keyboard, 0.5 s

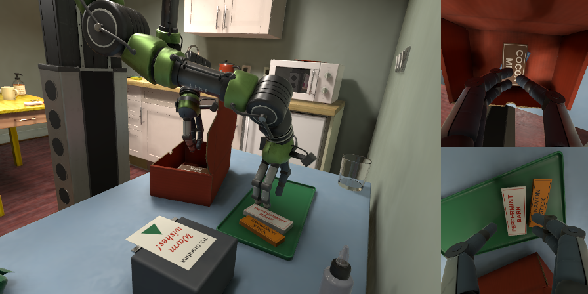R 142 289 544, -1 100 -1, -65 -2 -76, 56, tips 0 -37 145, 12 36 147, -12 36 146. L -62 243 736, 13 99 -2, -24 2 -97, 5, tips 0 12 145, 12 -10 147, -12 -11 147. Base. Camera 358, 2 31 95, 100 -7 0

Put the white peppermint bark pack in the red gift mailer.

R> d3 f20 w2 L> x1
